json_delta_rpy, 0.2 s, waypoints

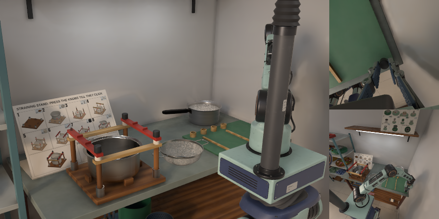R 362 -501 914, 0 -5 -100, -15 -99 5, 24. Base. Camera -652 916 1551, 77 -55 -32, -58 -82 1

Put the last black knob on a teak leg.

{"arm": {"position": {"x": 0.1, "y": 0.1, "z": -0.2}, "grip": 0.00}, "base": {"forward": 0.0, "left": 1.9, "turn_left": 0.0}}
